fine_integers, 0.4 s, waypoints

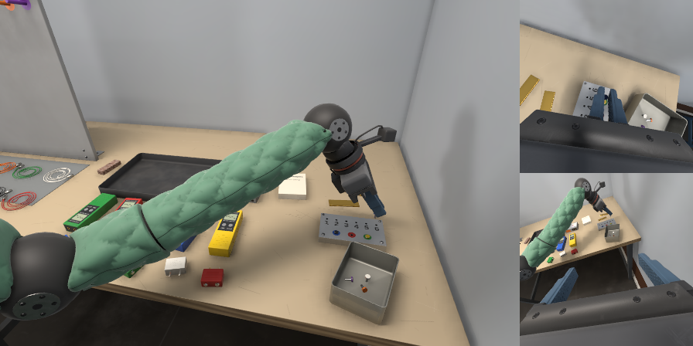R 572 -109 276, 57 66 -49, 74 -67 -3, 110. L 963 258 93, 48 -30 -82, -54 -84 0, 9. Camera 559 -88 479, 33 79 -52, 92 -40 -3
57227,-10885,27567,-21935,-9584,-12651,11000,96284,25818,9252,27402,-8008,8526,880

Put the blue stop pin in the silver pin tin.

57192,-10941,27580,-21938,-9592,-12663,11000,85043,18887,9784,27290,-8273,8340,636
